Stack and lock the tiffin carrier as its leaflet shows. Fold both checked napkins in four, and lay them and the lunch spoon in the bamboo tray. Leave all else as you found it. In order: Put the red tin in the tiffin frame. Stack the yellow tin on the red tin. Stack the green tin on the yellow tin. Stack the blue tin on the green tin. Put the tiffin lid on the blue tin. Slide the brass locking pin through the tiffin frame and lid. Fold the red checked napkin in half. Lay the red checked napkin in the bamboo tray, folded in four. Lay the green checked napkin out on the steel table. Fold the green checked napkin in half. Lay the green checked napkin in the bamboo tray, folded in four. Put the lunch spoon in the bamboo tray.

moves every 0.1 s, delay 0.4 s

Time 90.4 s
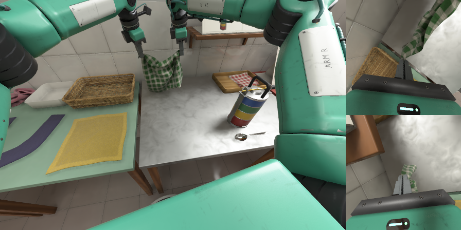C547 R517560415513597520505519402002e577511339 L466557404506596528558520421002e421520306

R514475474507494498500 L500476468505512504500
R509482481505496499500 L500484477503508502500
R504492491 L500492489
hold
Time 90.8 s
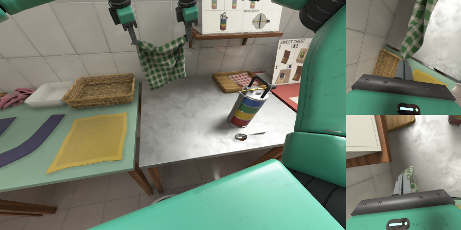C547 R524539405514593535520532407002e588502330 L465537389505593537535533412002e410508296

hold
hold
hold
R500498498
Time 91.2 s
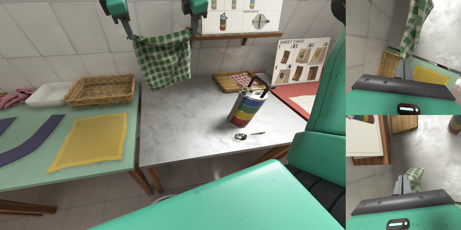C547 R527533399513590541525537411002e596498324 L466531381506591540525538411002e403504290

R500498498 L500499498
L499499498
hold
hold
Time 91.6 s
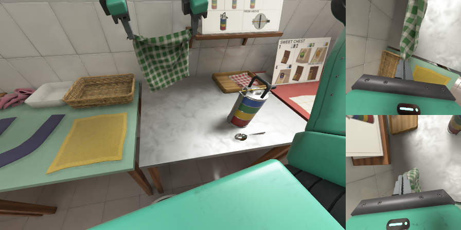C547 R527533398514590541525537410002e596498324 L466531381506591540525538411002e403504290

hold
hold
hold
hold
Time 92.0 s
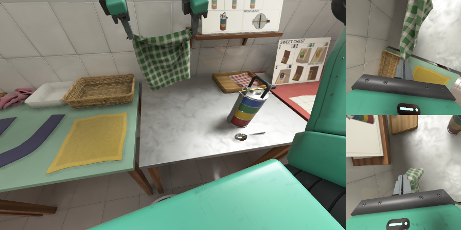C547 R528533398514590541525537410002e596498324 L466531381506591540525537411002e403504290

hold
hold
hold
hold
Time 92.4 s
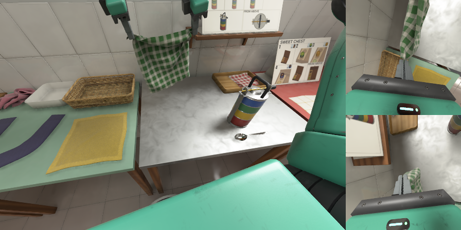C547 R528533398514590541525537410002e596498324 L466531381506591540525537411002e403504290

hold
hold
hold
hold
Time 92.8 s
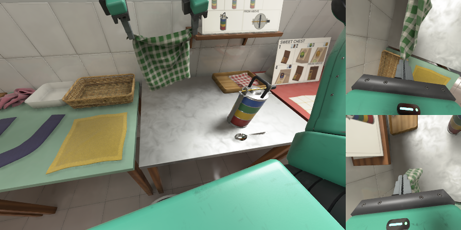C547 R528533398514590541525537410002e596498324 L466531381506591540525537411002e403504290

hold
hold
hold
hold
